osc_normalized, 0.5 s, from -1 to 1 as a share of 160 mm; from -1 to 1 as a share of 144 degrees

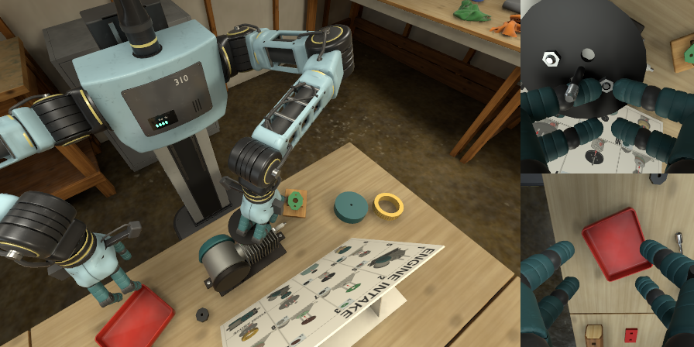R 411 -264 216, 0 0 -100, 100 0 0, 54, tips 18 -35 131, 19 35 131, -19 34 131, -19 -35 131. L 462 35 179, 0 0 -100, -45 89 1, 7, tips 19 11 109, 19 -12 109, -19 -11 109, -19 11 109. Base. Camera 705 -87 723, -54 28 -79, 54 84 -7

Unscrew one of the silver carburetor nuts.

[0.000, 0.000, 0.000, 0.000, 0.000, 0.000, 0.04, 0.000, 0.000, 0.000, 0.000, 0.000, 0.000, 0.000, 0.000, 0.000, 0.000, 0.000, 0.000, -0.019, 0.026, -0.002, -0.001, -0.002, 0.127, 1.00, 0.000, -0.026, -0.013, 0.000, 0.031, -0.018, 0.000, 0.035, -0.021, 0.000, -0.035, -0.021, 0.000, 0.000, 0.000]
